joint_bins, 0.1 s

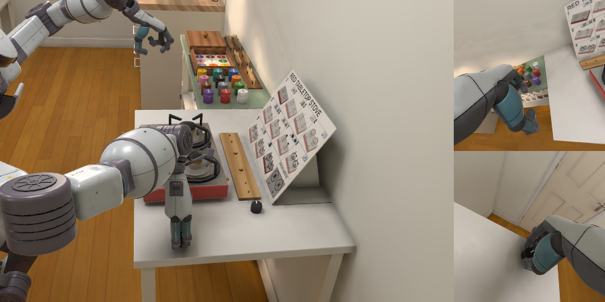R joints 148 52 -113 114 -98 112 -28, 675 -336 24, 1 0 -100, -9 -100 0, 25, tips 22 35 153, 34 81 154, 9 80 154. L joints 150 77 -83 120 76 -95 59, 643 415 243, 1 0 -100, -94 -34 -1, 30, tips 24 -23 134, 24 -93 136, 9 -54 92. Torso joints 267. Base. Camera 576 -1195 843, 19 82 -53, 98 -18 8

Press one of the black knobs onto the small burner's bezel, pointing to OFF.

133 128 125 129 129 127 125 21 128 128 128 128 128 128 128 128 128 128 128 128 128 128 128 128 65 128 128 128 128 128 128 128 128 128 129 128 128 128
